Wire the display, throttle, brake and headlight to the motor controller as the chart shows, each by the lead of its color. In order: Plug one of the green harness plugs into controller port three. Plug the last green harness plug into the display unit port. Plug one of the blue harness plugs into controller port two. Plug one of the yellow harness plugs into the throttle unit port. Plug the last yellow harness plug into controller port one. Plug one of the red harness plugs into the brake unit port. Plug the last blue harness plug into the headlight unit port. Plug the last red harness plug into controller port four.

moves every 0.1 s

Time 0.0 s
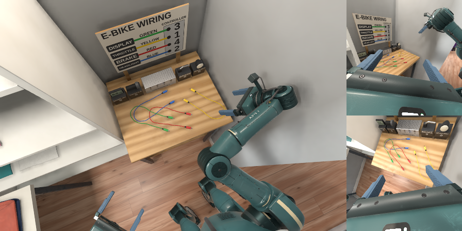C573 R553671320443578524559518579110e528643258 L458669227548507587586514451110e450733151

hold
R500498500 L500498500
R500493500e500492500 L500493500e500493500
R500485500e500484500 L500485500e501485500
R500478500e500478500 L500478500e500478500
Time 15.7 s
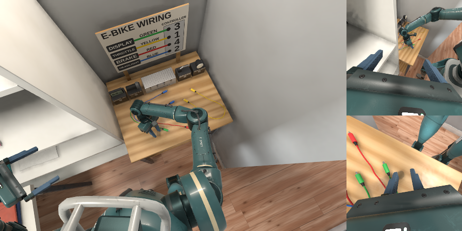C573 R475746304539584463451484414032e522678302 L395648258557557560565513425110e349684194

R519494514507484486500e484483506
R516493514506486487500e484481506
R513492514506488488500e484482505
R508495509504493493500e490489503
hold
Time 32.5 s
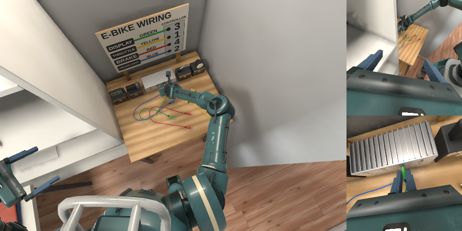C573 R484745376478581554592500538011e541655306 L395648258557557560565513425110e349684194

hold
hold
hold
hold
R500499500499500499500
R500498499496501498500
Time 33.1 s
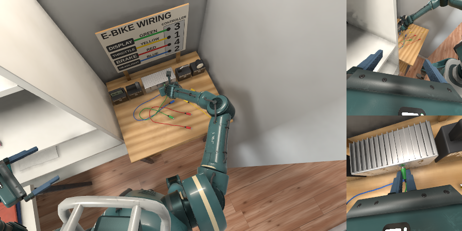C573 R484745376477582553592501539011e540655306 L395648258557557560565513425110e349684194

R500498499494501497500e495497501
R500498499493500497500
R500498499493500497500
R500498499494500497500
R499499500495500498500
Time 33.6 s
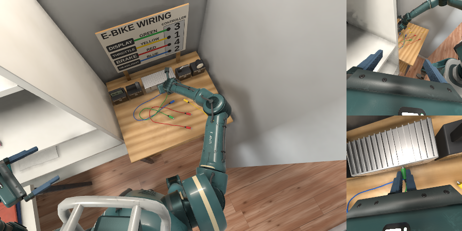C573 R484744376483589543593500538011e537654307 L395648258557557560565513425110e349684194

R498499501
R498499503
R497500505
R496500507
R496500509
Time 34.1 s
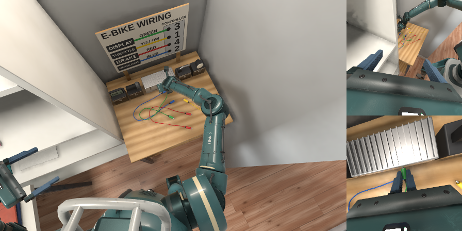C573 R484744376484590540593500537011e535655307 L395648257557557560565514425110e349684194

R495500509
R496500508
R495500510
R500501501500500500500
R499501501501500501500
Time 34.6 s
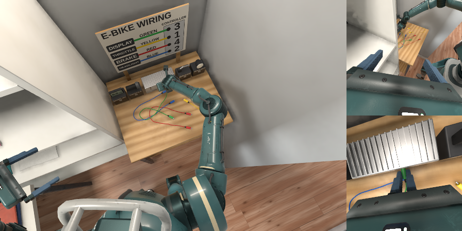C573 R484744377485591539593500537011e534656307 L395648257557557560565514425110e349684194

hold
hold
hold
hold
R498500501502500501500
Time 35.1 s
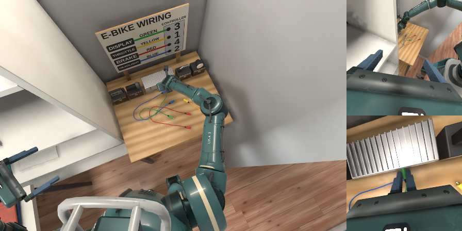C573 R484744377484591539593500537011e535655307 L395648258557557560565513425110e349684194

hold
hold
hold
R499500500
hold
R499500499
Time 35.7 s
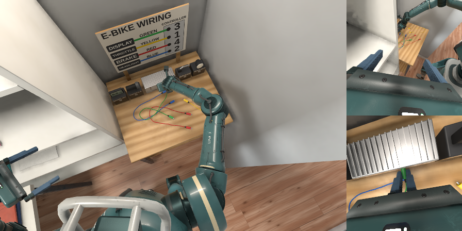C573 R484744377484590541593500537011e535655307 L395648258557557560565513425110e349684194

hold
hold
R499500499500500500521
hold
hold
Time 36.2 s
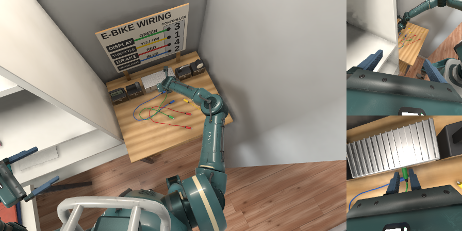C573 R484744377484590541593500537030e535655307 L395648258557557560565513425110e349684194

R501499501
R501497500
R503487494501503501500
R505478488501507501500
R505478485501516500500e514485498
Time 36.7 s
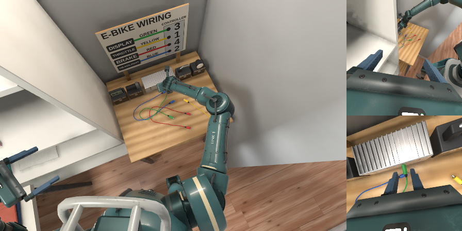C573 R485738374486589543595501530032e539651307 L395648258557557560565513425110e349684194

R504484484502524500500e507492499
R503490483503528500500
R503491483503529500500
R502493481503530499500
R502495480503530499500
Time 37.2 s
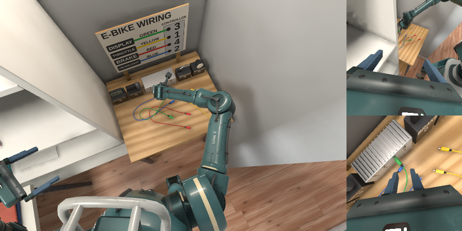C573 R486733365507587549599501485032e539648307 L395648258557557560565513425110e349684194

R502498480502530499500
R503499480502530499500
R502499479502529498500
R502500479502529498500e480502502
R502500479502529498500
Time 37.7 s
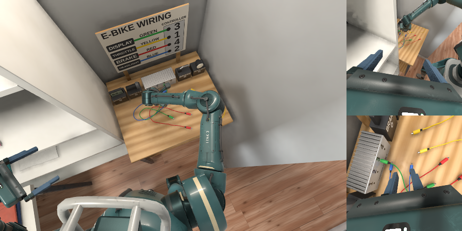C573 R488732354536584540574501432032e530649309 L395648258557557560565513425110e349684194

R502501480502529497500
R502502480502529497500
R502502480501530497500
R502504480501530497500
R502505480501529497500e482507499
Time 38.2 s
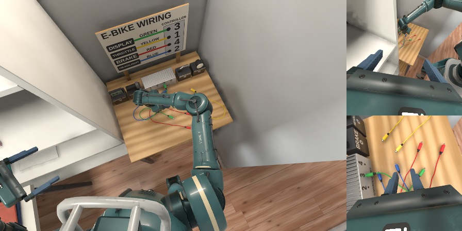C573 R488733343556581517528501404032e521655309 L395648258557557560565513425110e349684194

R502507480500529497500e485506498
R502507482500529497500e486511498
R502510483500529497500e488515497
R501513484500528497500
R501515486499526498500
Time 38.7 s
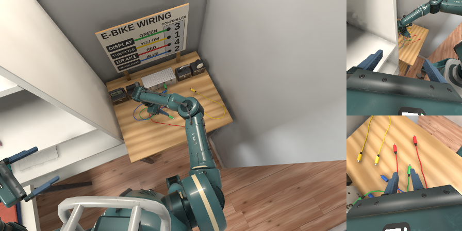C573 R489738334561579489481501402032e514661307 L395648258557557560565513425110e349684194

R501517488499522498500
R501511493499513499500
hold
R500500500
hold
R501502500500500500500
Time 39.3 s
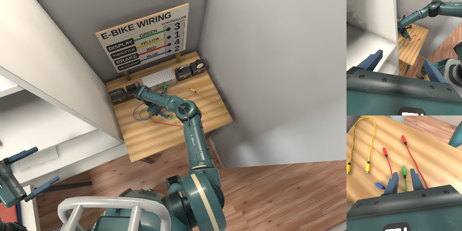C573 R490742331558578476461500408032e512666306 L395648258557557560565513425110e349684194

R507507499501502500500
R511513498501504500500
R510517498500505500500
R506517499500504500500
R502515499
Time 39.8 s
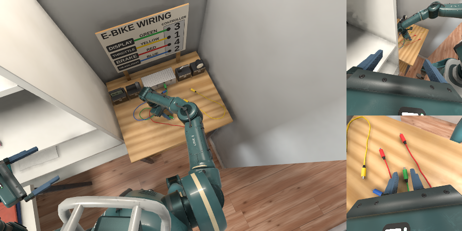C573 R494749330557578472455501411032e513669305 L395648258557557560565513425110e349684194

R500512500
R500509500
R500506500
R500503500
hold
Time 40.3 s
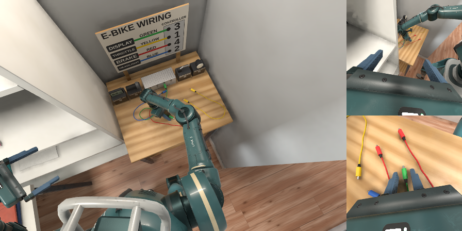C573 R494753330557578473455501411032e512672304 L395648257557557560565513425110e349684194

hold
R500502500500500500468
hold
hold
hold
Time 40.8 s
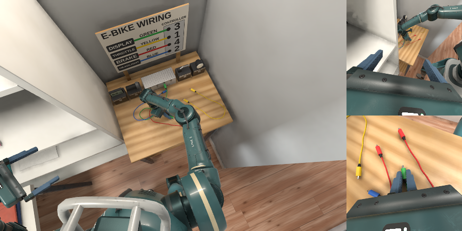C573 R493753330557577473455502411012e511672304 L395648257557557560565513425110e349684194

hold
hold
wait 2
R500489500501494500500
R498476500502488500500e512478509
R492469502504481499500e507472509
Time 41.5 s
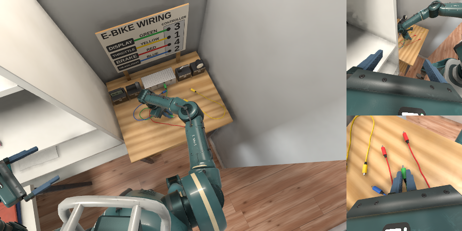C573 R493746331560578481466504406012e514668305 L395648258557557560565513425110e349684194

R485473502505475498500
R477480502505472499500
R472486503505472499500
R470492503505472500500
R468495503506472501500
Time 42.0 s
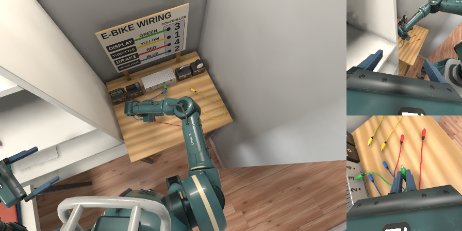C573 R479738332561577520516513402011e510659307 L395648258557557560565513425110e349684194

R468498504506472502500e484491499
R468499504505472502500e485491498
R467500504505472502500e488492498
R467500503505472504500
R468501504505472504500
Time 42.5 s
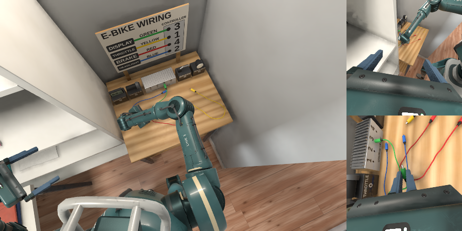C573 R462738334538575554561524424011e503655306 L395648258557557560565513425110e349684194

R468500504504472504500
R468500504503472504500
R467499504503472505500
R468500504503472506500
R468501503502472506500e513502503
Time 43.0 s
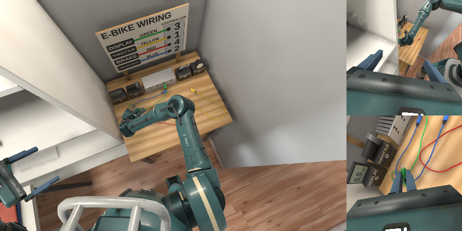C573 R445738336500573569588533465011e503652306 L395648258557557560565513425110e349684194

R468501504502472506500
R468501505501472506500
R468501507500472506500e516508502
R469503509500472506500
R471508511499472507500
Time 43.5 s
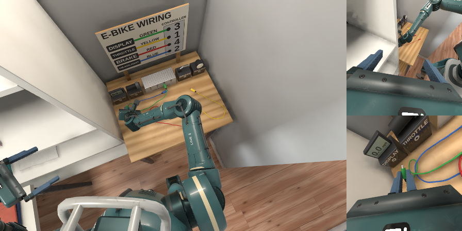C573 R428739340459570559590542512011e510655308 L395648258557557560565513425110e349684194

R474510513499473506500
R482512515499480504500
R489512514499488503500
R495508509
R498503504
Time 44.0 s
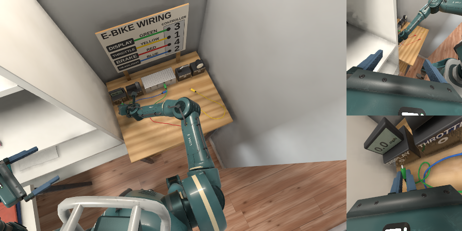C573 R421744345442568545582547534011e509659307 L395648258557557560565513425110e349684194

hold
R500500500500500500500
R500500501
R500500503
R499501505
